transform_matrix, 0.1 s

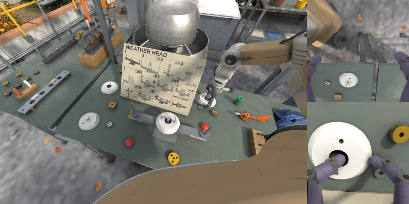R 364 -478 18, 0 0 -100, -78 63 0, 39, tips 0 -28 146, 0 27 146. L 322 410 252, 0 0 -100, 63 78 0, 119, tips 0 68 146, 0 -68 147. Base. Camera 85 -28 601, 55 -22 -81, -37 -93 0
right matrix: -0.628 -0.779 -0.002 0.364 -0.779 0.628 0.003 -0.478 -0.001 0.003 -1.000 0.018; gripper: 0.039; thumb: 0.000 -0.028 0.146; index: 0.000 0.027 0.146
left matrix: -0.780 0.626 0.001 0.322 0.626 0.780 -0.001 0.410 -0.002 0.000 -1.000 0.252; gripper: 0.119; thumb: 0.000 0.068 0.146; index: 0.000 -0.068 0.147
base: 0.000 0.000 0.000

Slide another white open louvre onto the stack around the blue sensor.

right matrix: -0.628 -0.778 -0.001 0.362 -0.778 0.628 0.003 -0.478 -0.002 0.003 -1.000 0.015; gripper: 0.040; thumb: 0.000 -0.029 0.146; index: 0.000 0.028 0.147
left matrix: -0.780 0.626 0.001 0.322 0.626 0.780 -0.003 0.410 -0.002 -0.002 -1.000 0.252; gripper: 0.118
